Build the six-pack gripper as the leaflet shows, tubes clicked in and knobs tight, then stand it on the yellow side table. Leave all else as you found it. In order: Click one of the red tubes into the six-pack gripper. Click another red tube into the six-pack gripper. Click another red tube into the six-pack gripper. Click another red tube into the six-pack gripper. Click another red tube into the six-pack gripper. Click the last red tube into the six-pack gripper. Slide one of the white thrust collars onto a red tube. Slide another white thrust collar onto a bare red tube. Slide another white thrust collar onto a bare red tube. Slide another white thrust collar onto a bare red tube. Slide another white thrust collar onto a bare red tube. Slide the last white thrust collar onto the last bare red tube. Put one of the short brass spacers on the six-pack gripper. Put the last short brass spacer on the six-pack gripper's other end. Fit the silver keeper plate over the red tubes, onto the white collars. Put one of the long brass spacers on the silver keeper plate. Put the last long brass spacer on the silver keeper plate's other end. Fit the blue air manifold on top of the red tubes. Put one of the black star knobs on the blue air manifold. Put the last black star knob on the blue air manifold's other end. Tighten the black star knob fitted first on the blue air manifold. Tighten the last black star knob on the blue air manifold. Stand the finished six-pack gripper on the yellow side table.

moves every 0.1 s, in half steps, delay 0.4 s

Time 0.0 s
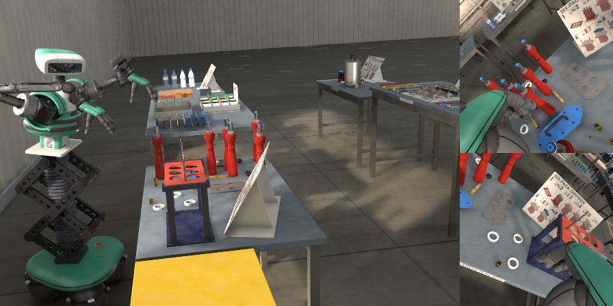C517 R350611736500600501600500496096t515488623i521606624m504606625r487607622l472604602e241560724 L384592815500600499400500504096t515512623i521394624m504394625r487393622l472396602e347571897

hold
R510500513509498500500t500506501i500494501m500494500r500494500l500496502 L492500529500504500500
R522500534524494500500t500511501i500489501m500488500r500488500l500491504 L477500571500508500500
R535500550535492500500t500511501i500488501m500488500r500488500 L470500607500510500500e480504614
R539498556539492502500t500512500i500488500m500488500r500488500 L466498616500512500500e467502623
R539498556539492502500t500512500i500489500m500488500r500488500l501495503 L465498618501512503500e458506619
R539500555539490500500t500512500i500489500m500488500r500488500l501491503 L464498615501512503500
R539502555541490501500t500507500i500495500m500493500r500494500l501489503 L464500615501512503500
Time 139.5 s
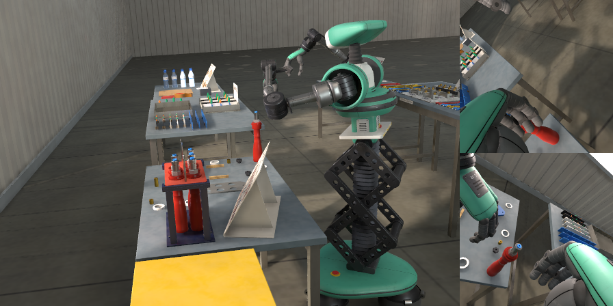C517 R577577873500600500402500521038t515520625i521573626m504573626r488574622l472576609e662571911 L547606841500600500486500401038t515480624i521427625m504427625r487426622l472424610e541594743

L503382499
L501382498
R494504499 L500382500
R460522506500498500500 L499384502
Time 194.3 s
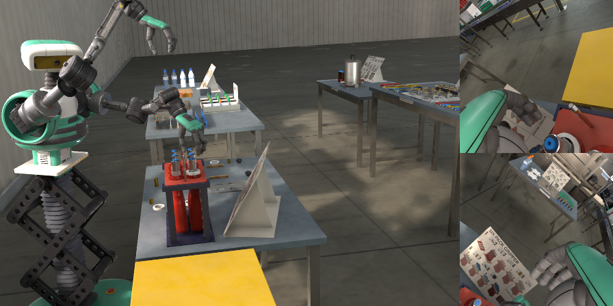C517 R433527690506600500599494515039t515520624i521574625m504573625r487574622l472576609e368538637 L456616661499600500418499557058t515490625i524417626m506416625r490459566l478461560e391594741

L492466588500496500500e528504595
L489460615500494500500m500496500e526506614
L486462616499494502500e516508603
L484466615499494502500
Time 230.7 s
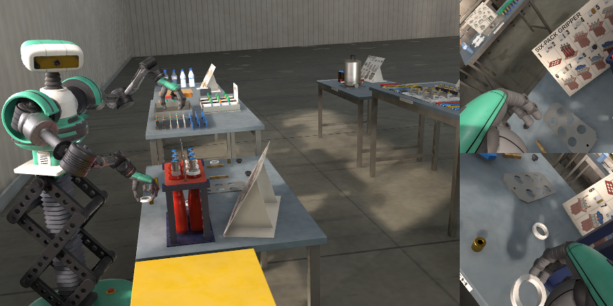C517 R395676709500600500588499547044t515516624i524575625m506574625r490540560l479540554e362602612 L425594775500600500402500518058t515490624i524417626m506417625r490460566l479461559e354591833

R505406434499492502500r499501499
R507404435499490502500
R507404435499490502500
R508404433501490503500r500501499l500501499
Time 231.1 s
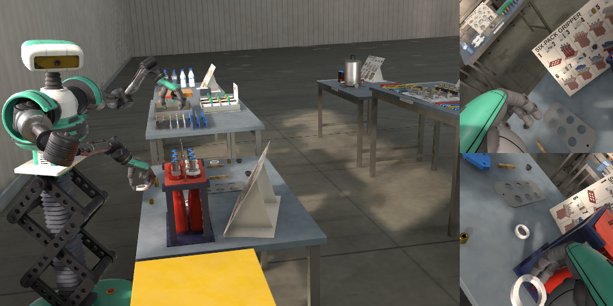C517 R396657696501600500585499553044t515516624i524575626m506574625r491541557l479540552e353588599 L425594775500600500402500518058t515490624i524417626m506417625r490460566l479461559e354591833

R511406435502490501500
R526410435500490500500
R543416438499490502500e468472488
R564428443499488502500e499472502
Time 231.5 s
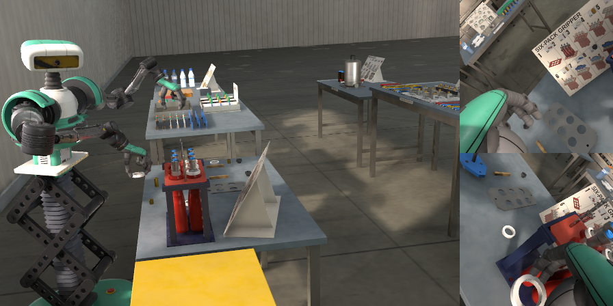C517 R398639683500600500581500558044t515516624i524575626m506574625r490542557l478541551e339578590 L425594775500600500402500518058t515490624i524417626m506417625r490460566l479461559e354591833

R583442451499488502500
R597460459500490500500
R606472468502490501500
R611482472500490500500
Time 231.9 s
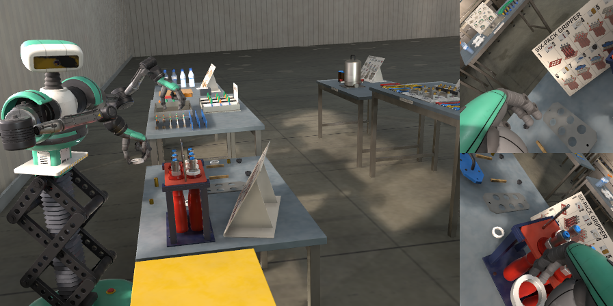C517 R404621670500600500577500563044t515516624i524575626m506574625r490543556l478542551e332573588 L425594775500600500402500518058t515490624i524417626m506417625r490460566l479461559e354591833

R607488475500492500500
R587506481501494498500t500518497
R563522486499496497500
R534522493499498497500e520502513
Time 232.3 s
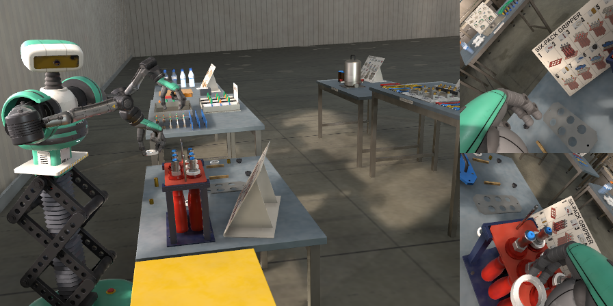C517 R423614662499600500572500569044t515516624i524575626m506574625r490543556l478542551e343571592 L425594775500600500402500518058t515490624i524417626m506417625r490460566l479461559e354591833

R512508497
hold
hold
hold
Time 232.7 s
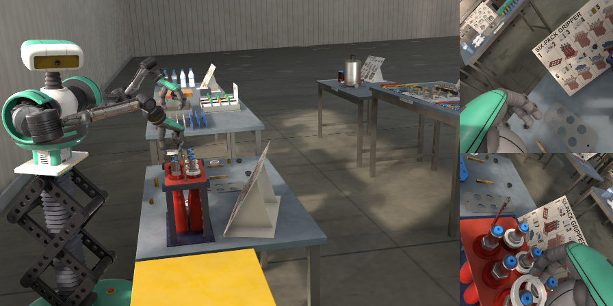C517 R440616659499600500569500572044t514516624i524575626m506574625r490543556l478542551e352573598 L425594775500600500402500518058t515490624i524417626m506417625r490460566l479461559e354591833

hold
hold
hold
R497500501
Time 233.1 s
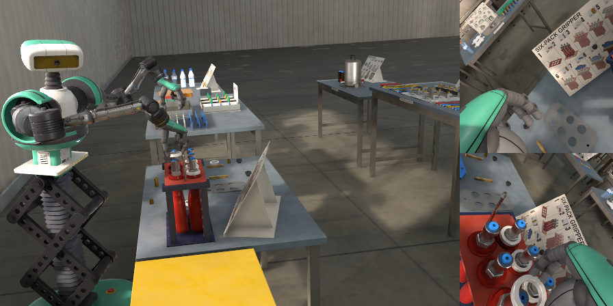C517 R440616659500600500569500572044t514516624i524575626m506574625r490543556l478542551e352572598 L425594775500600500402500518058t515490624i524417626m506417625r490460566l479461559e354591833

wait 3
R499526497
R499554497
R499574497
R501570498
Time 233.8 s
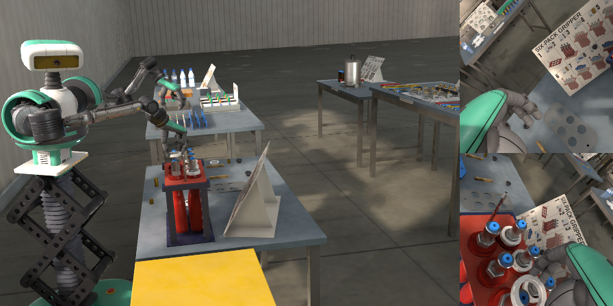C517 R440617659500600500569500572044t514516624i524575626m506574625r490543556l478542551e352572597 L425594775500600500402500518058t515490624i524417626m506417625r490460566l479461559e354591833

R501560498
R500546500
R499524502
hold
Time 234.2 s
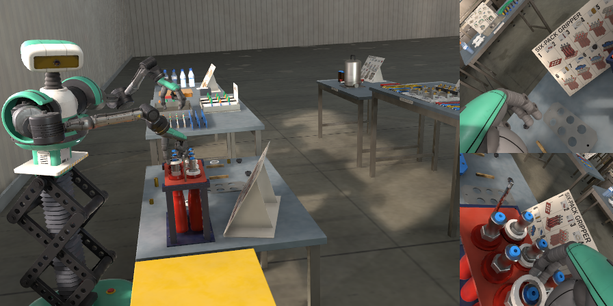C517 R440627658500600500569500572044t514516624i524575626m506574625r490543556l478542551e352577597 L425594775500600500402500518058t515490624i524417626m506417625r490460566l479461559e354591833

hold
R498500499
hold
Rt501509499i499495499m500496499 Lt500505500i500495500m500495500
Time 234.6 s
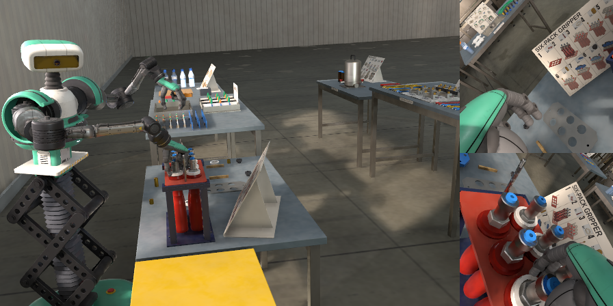C517 R440635658500600500569500572044t514516624i524575625m506574625r490543556l478542551e352579597 L425594775500600500402500518058t515490624i524417626m506417625r490460566l479461559e354591833

Rt500499500i500499500m500499500 L500496500
Ri500501500m500501500
Rt500499500i500502500m500502500
R500484500t500499500i500503500m500503500 L502520490
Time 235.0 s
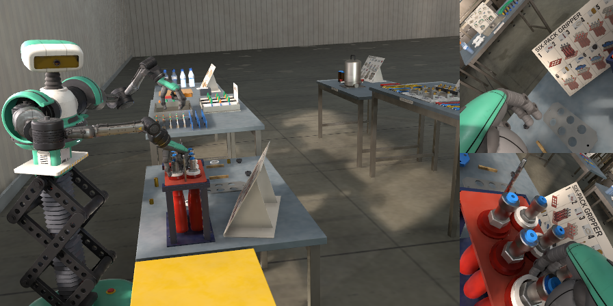C517 R440635658500600500569500572044t514516624i524575625m506574625r490543556l478542551e352579597 L425594775500600500402500518058t515490624i524417626m506417625r490460566l479461559e354591833

R500454500t500498500i500503500m500503500e500478500 L510558472500504500500
R500422500t500495500i500506500m500507500r500500503l500499503e500468500 L517588457500506500500
R500404500t501497500r500499504e503462503 L519598452498508499500
R500418500r500498507l501498506 L520598450498506499500
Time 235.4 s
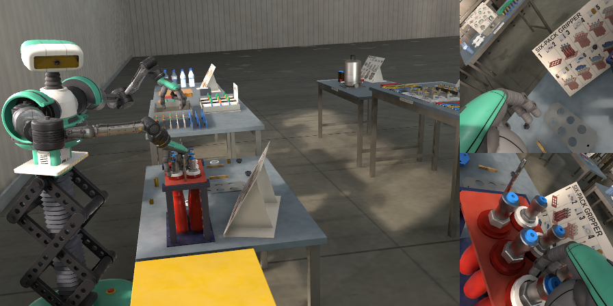C517 R440635658500600500569500572048t514514624i524577626m506576625r490543556l478542551e352579597 L425594775500600500402500518068t515494624i524412626m506412625r490460566l479461559e354591833

R500452500l500499503 L519596452500506500500
Rr500500504 L520600450500506500500
Rr500500502l501499503 L520598450501506498500
Rr500500502l501499503 L520596450499506497500
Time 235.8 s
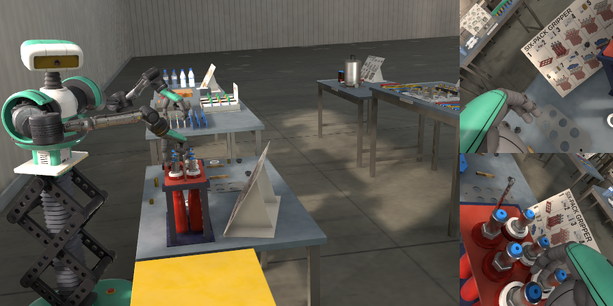C517 R440620658500600500569500572058t514510624i524583626m506583625r490542559l478541553e351572597 L429611766500600500403500522068t515495624i524412626m506412625r490460566l479461559e355598830

L519596452499506497500
Rr500500502l500500502 L519596452501508498500
Rl500500501 L519598452500508500500
L519596452500506500500
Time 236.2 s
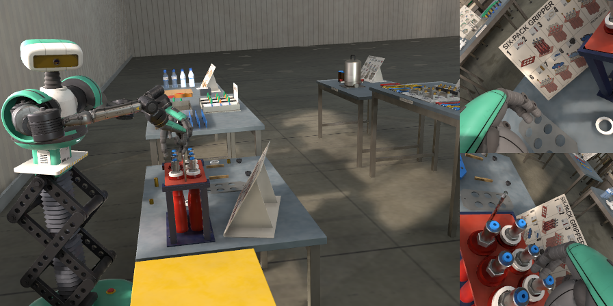C517 R440616658500600500569500572059t515510624i524583625m506583625r490541564l479539557e351572597 L433630757500600500404499526068t515495624i524412626m506412625r490460566l479461559e357608824

L519596452499506497500
L519596452499506497500
L518598453499506497500
L517592462501504498500
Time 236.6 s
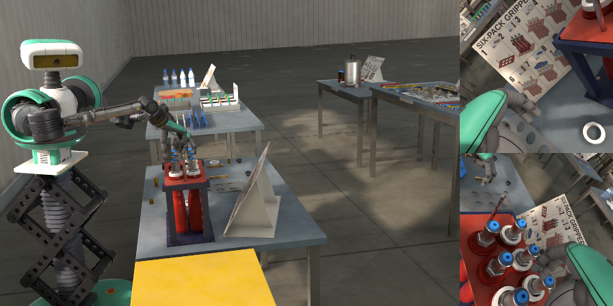C517 R440616658500600500569500572059t515510624i524583625m506583625r490541566l479539560e351572597 L437650747499600500405499531068t515495624i524412626m506412625r490460566l479461559e359618817

L510582476
L507558490
L501530498
L500506500498500499500
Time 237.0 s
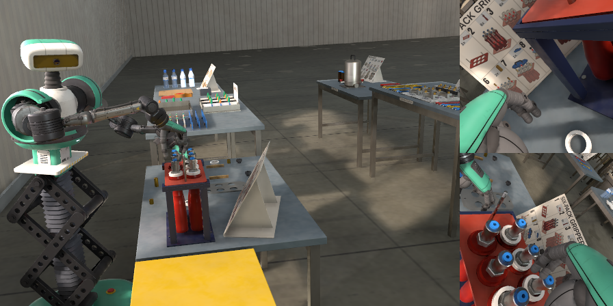C517 R440616658500600500569500572059t515510624i524583625m506583625r490541566l479539560e351572597 L441669738500600500406500535068t515495624i524412626m506412625r490460566l479461559e360626807

L499500502
hold
hold
hold
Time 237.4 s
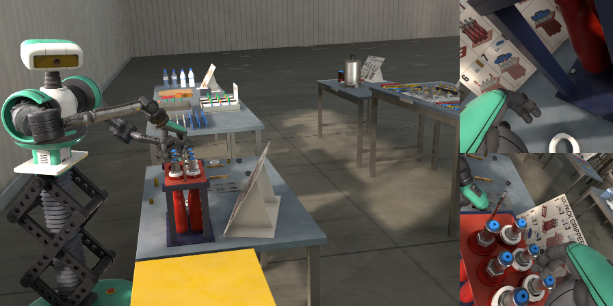C517 R440617658500600500569500572059t515510624i524583625m506583625r490541566l479539560e351572597 L442679735500600501407500536068t515495624i524412626m506412625r490460566l479461559e360629805

L502498501
hold
hold
hold
L497532501e500508500
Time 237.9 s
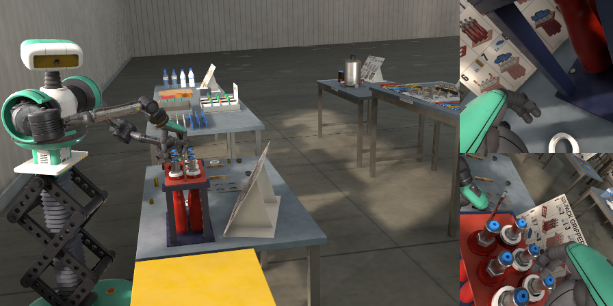C517 R440616658500600500569500572059t515510624i524583625m506583625r490541566l479539560e351572597 L442679735500600500407500536068t515495624i524412626m506412625r490460566l479461559e359629805

L496564500
L496578500
L500560500
L498546499
L498532499
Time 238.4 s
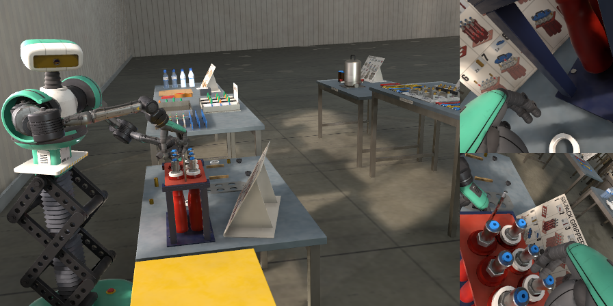C517 R440616658500600500569500572059t515510624i524583625m506583625r490541566l479539560e351572597 L442681735500600500407500536068t515495624i524412626m506412625r490460566l479461559e360629805

R499500502 L498518499
hold
hold
Lm501498501
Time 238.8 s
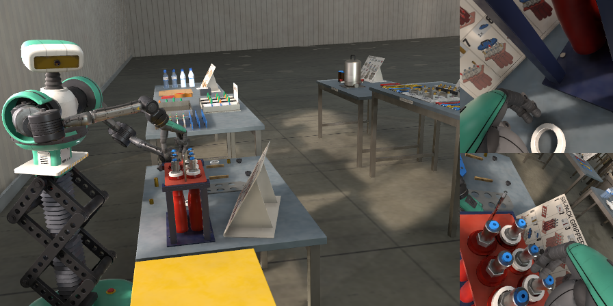C517 R440616658500600500569500572059t515510624i524583625m506583625r490541566l479539560e351573597 L442695736500600500407500536068t515495624i524412626m506412625r490460566l479461559e358633802

hold
L497504501t500494500i500504500m500505501
L497502501
L497502501i500505500m500505500
Lt500495500i500505500m500505500
Lt500496500i500505500m500505500
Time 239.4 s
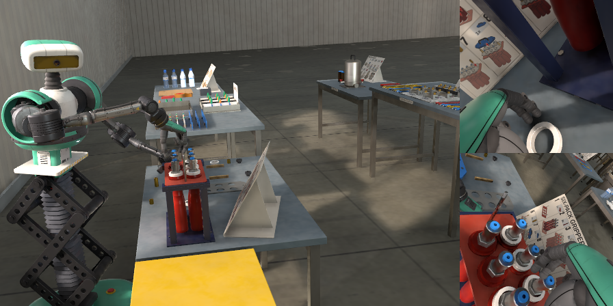C517 R440616658500600500569500572059t515510624i524583625m506583625r490541566l479539560e352573597 L442696735501600500407501536067t515494624i524412626m506413625r490460566l479461559e358633802

Lt500496500i500505500m500505500
Lt500496500i500505500m500505500
Lt500496500i500505500m500505500
Lt500496500i500505500m500505500
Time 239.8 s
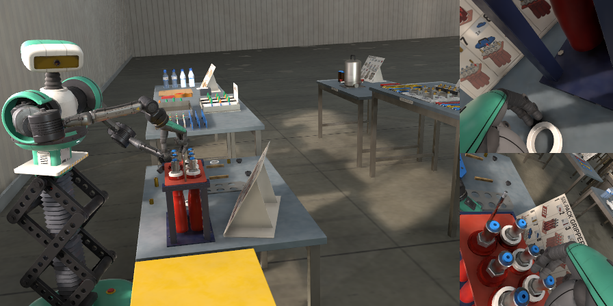C517 R440617658500600500569500572059t515510624i524583625m506583625r490541566l479539560e352573597 L442695735501600500407501536056t515488624i524418626m506417625r490460566l479461559e358633802

Lt500501500i500501500m500505500
R500478500 Lm500505500
R500442500 L497500501t500494499i499504499m500502499
R500410500e504468506 L497492501t501485498i499506499m500504499r500500497l500500498
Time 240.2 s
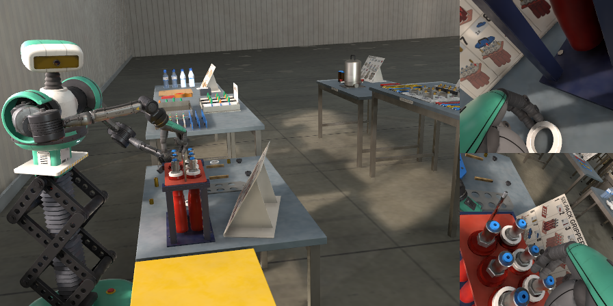C517 R440616658500600500569500572059t515510624i524583625m506583625r490541566l479539560e352573597 L442695736500600500407500536048t515486624i524423626m506423625r490460566l479461559e358633802

R499398502e505462509 L497478501t501479497i499509498m500506498
R500398500e510460513 L501450498500502500500t501481497r500500497l501500497
R500398500e511462516 L501416494i499510498m500508498r500500497l501499497e506486507
R498400499e512462518 L499388488500502500500i499510499e520474520
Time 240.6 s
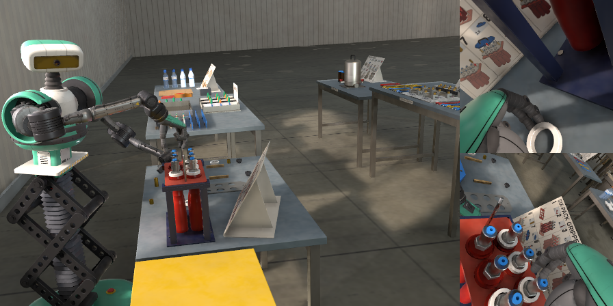C517 R440607658500600500569500572059t515510624i524583625m506583625r490541566l479539560e352570598 L441695736500600500407500536046t515486624i524424625m506425625r490460565l479461559e358633802

R498402499e514462522 L496382485500502500500r500500497l500500498
R499398502e514462524 L498378486500504500500r500499497l500500498
R499398502e517460527 L496378483
R498420499e512466523 L498376484502504501500r500499497l500499498
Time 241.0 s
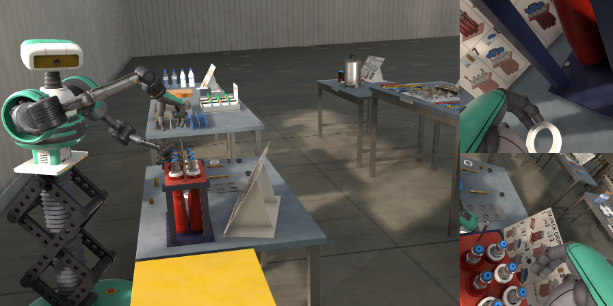C517 R440587658500600500569500572059t515510624i524583625m506583625r490541566l479539560e354562601 L441681734500600500407500537045t515484624i524424625m506425625r490460561l479460555e359630804

R498458499 L496378483502504501500
L496380483
L496380483499504502500r500499499l500499499
L497380481
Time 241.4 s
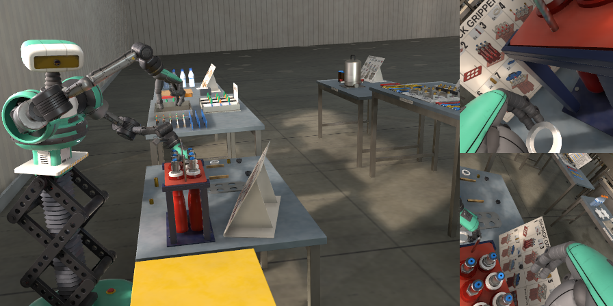C517 R440568658500600500569500572059t515510624i524583625m506583625r490541566l479539560e356554605 L441657731501600500408501539045t515484624i524424626m506425625r490459558l479460553e365623806

L495380481500504500500
L495384472502504501500r500499499l500499499
L495388456502504501500
L495400437500504500500
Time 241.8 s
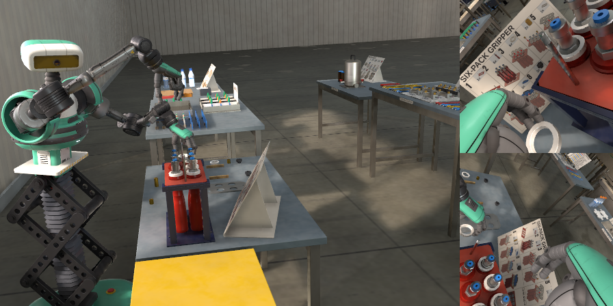C517 R440566658500600500569500572059t515510624i524583625m506583625r490541566l479539560e356554606 L440633728500600500409500541045t515484624i524424626m506425625r490458557l478459552e374618803

L492414418500504500500
L492432405500504500500
L492446394500504500500
L495470388
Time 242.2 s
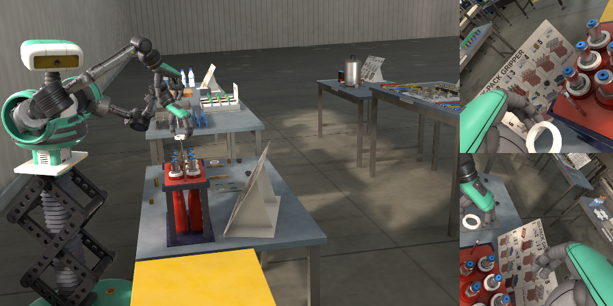C517 R440566658500600500569500572059t515510624i524583625m506583625r490541566l479539560e356554606 L439611720500600500410500543045t515484624i524424626m506425625r490458556l478458551e385610793

L496498385500504500500e520470419
L499528388e515470441
L502552396499504497500e511470459
L504568417e503488469
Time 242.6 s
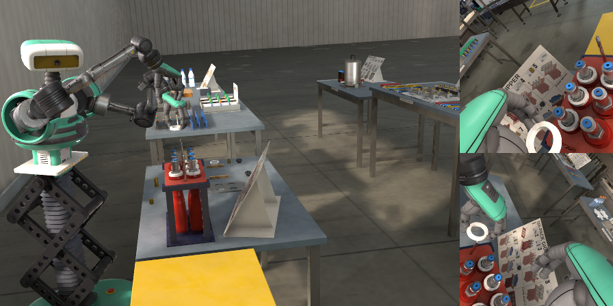C517 R440567658500600500569500572059t515510624i524583625m506583625r490541566l479539560e356554606 L438600702500600500411500545045t515484624i524424626m506425625r490458556l478458551e392604779

L503572443498502499500
L501560468
L499534487
hold
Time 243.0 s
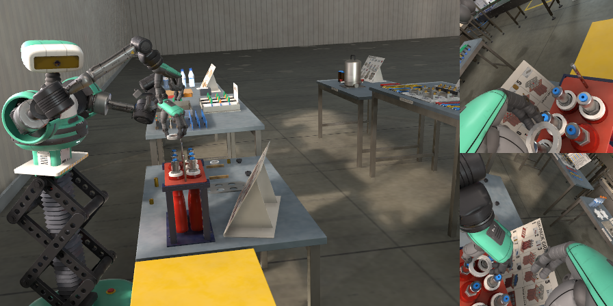C517 R440567658500600500569500572059t515510624i524583625m506583625r490541566l479539560e357554606 L438606680500600501412500547045t515484624i524424626m506425625r490458556l478458551e395597765

hold
hold
L499526502
L497552501
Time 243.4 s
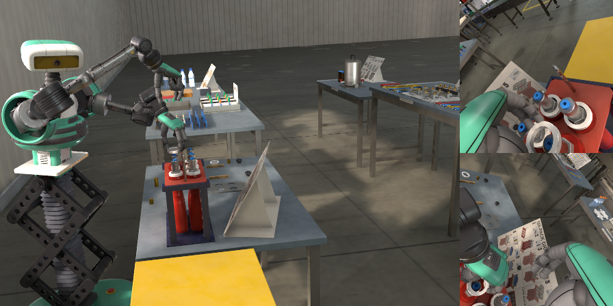C517 R440567658500600500569500572059t515510624i524583625m506583625r490541566l479539560e357554606 L438616674500600500412500548045t515484624i524424626m506425625r490458556l478458551e394599762

L497572501
L500568500t502482497r499499500
L500558500
L500542500
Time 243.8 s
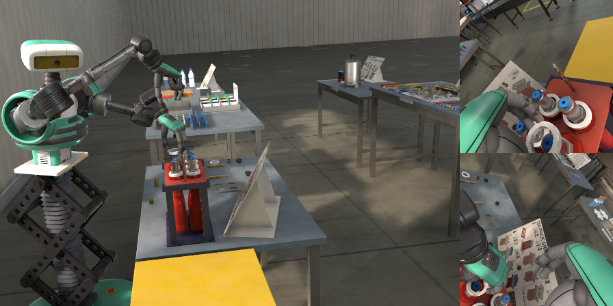C517 R440566658500600500569500572059t515510624i524583625m506583625r490541566l479539560e357554606 L438621674500600500412500548045t515484624i524424626m506425625r490458556l478458551e393602763

L497524501
hold
L500500500
L500500500
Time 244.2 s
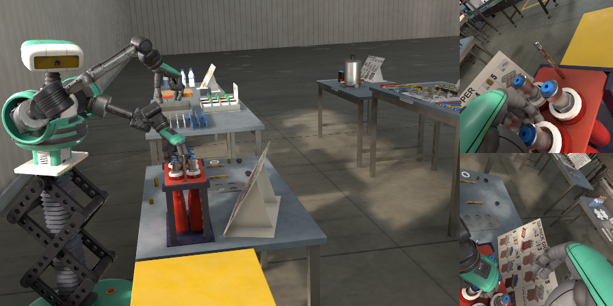C517 R440567658500600500569500572059t515510624i524583625m506583625r490541566l479539560e357554606 L438633674500600500412500548045t515484624i524424626m506425625r490457556l478458551e391607764

hold
Lt501491499i499505499m500504499
Lt499500500i500501500m500501500
Lt500501500i500499500m500499500
Lt500501500i500498500m500498500
Lt500501500i500497500m500497500
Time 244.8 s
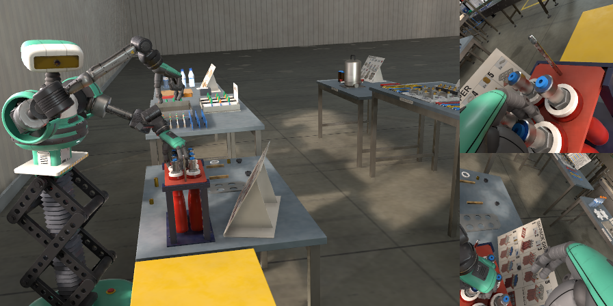C517 R440567658500600500569500572059t515510624i524583625m506583625r490541566l479539560e357554606 L438634674500600500412500548045t515485624i524424626m506425625r489457556l478458551e391608764

Lt500502500i500497500m500497500
Lt500505500i500494500m500494500r500502503l501502502
Lt500503500i500495500r501503504l500501502
Lr500502507l500501504
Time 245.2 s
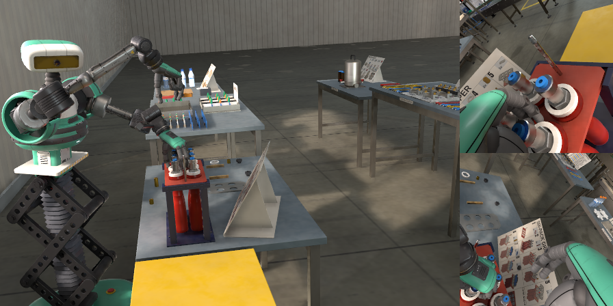C517 R440567658500600500569500572059t515510624i524583625m506583625r490541566l479539560e357554606 L438634674500600500412500548049t515487624i524422626m506422625r489457556l478458551e391608764

Lr500501505l500501503
R500478500 L500484500l501502505
R500442500 L500458500r500500502l501501504
R499430502 L500426500r500500502l501501504e514462493
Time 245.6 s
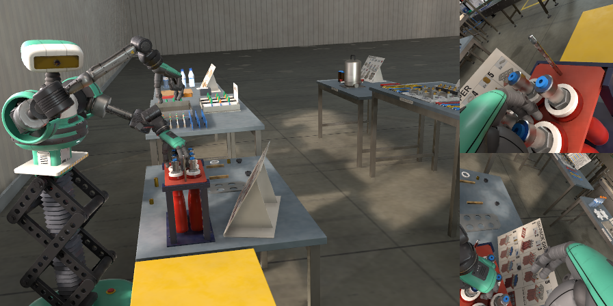C517 R440567658500600500569500572059t515510624i524583625m506583625r490541566l479539560e357554606 L438634674500600500412500548058t515490624i524417626m506417625r490459559l478459553e391608764

R497456503 L500406500r500500502e517452490
L498396499r500500502
L498396499
L501416498
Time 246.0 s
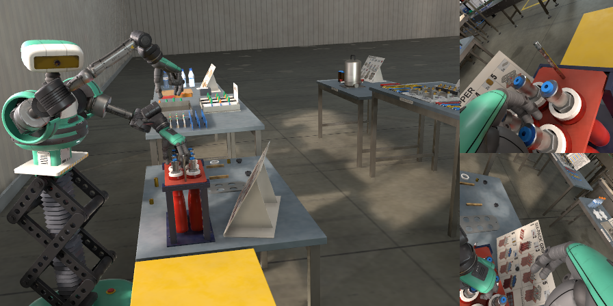C517 R440558658500600500569500572059t515510624i524583625m506583625r490541566l479539560e358550609 L438627674500600500412500548059t515490624i524416626m506417625r490460564l479461558e392605764

L500456500
hold
L499500502
hold
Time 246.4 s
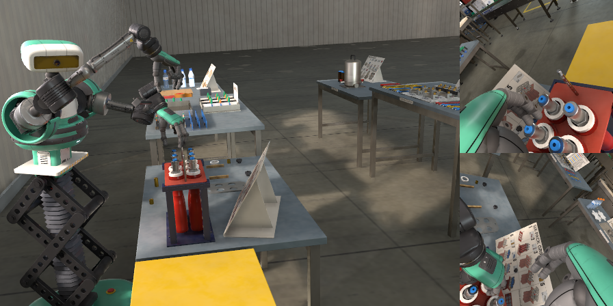C517 R440557658500600500569500572059t515510624i524583625m506583625r490541566l479539560e358550610 L438609674500600500412500548059t515490624i524416626m506417625r490460566l479461560e395597761

R500498500 B500501500
B503509499
B508523497
B513539494
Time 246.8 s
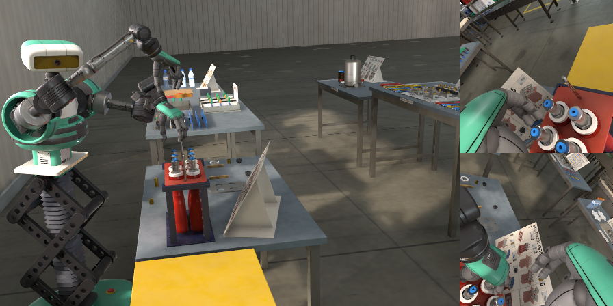C517 R440557658500600500569500572059t515510624i524583625m506583625r490541566l479539560e358550610 L438606674500600500412500548059t515490624i524416626m506417625r490460566l479461560e395594760

B516548493
B516551493
B515545494
B510532495
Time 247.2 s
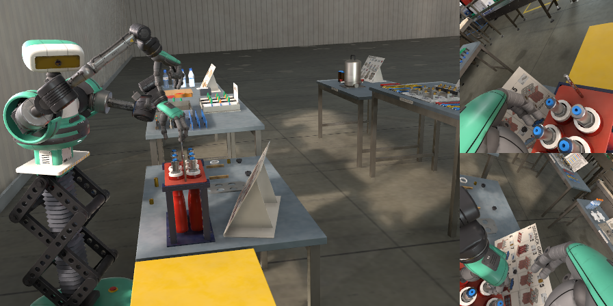C517 R442556663501600501570499572059t515510624i524583625m506583625r490541566l479539560e361550617 L440606679500600501412500548059t515490624i524416626m506417625r490460566l479461560e399594767

B505515497
R493500482
hold
hold
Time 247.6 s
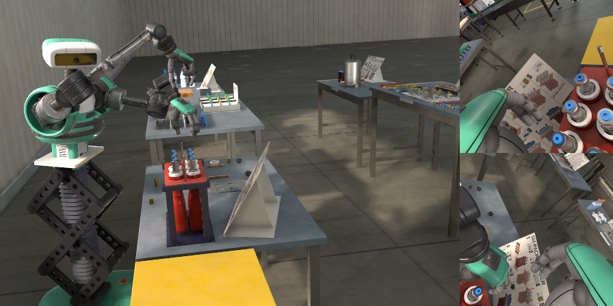C517 R451556681500600499571501571059t515510624i524583625m506583625r490541566l479539560e366550630 L449606696500600499413500550059t515490624i524416626m506417625r490460566l479461560e407594779

hold
hold
hold
hold
